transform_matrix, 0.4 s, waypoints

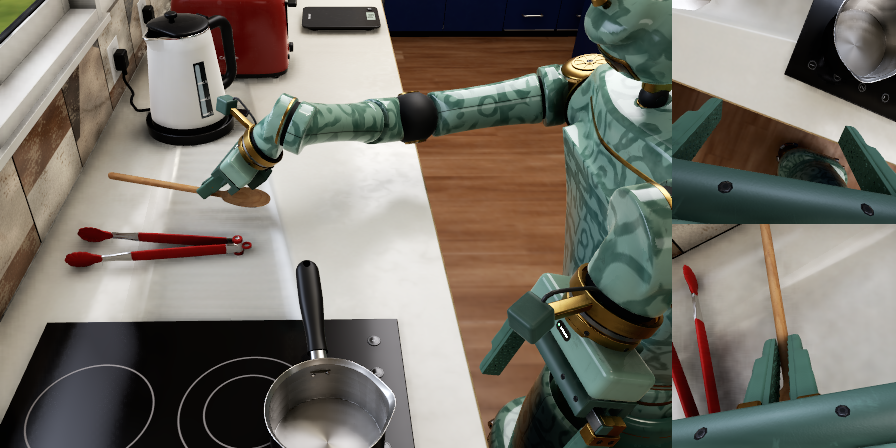R 779 -104 50, 70 -22 -68, -30 -96 0, 9. L 417 454 179, 34 3 -94, 17 -99 3, 110. Camera 589 805 654, -2 -80 -60, -100 2 1
right matrix: 0.654 -0.296 0.697 0.779 -0.200 -0.955 -0.217 -0.104 0.730 0.003 -0.684 0.050; gripper: 0.009
left matrix: 0.926 0.168 0.339 0.417 0.169 -0.985 0.027 0.454 0.339 0.033 -0.940 0.179; gripper: 0.110

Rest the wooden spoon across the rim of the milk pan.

right matrix: 0.653 -0.297 0.697 0.778 -0.200 -0.955 -0.219 -0.104 0.731 0.004 -0.683 0.064; gripper: 0.000
left matrix: 0.926 0.168 0.339 0.417 0.169 -0.985 0.027 0.454 0.338 0.033 -0.940 0.179
